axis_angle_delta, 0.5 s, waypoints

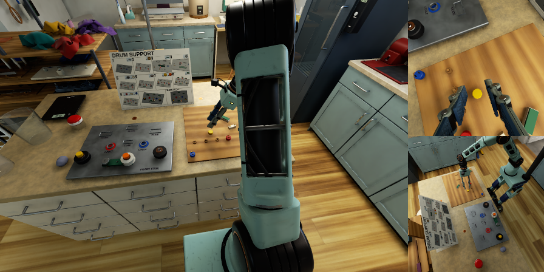R 550 4 90, 7 46 -89, 99 -15 0, 38. Base. Camera -2 123 611, 66 -10 -74, -15 -99 0

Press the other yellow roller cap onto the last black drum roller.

position: -0.5 0.0 -5.3; rotation: 0.99 -0.15 -0.01 0.5
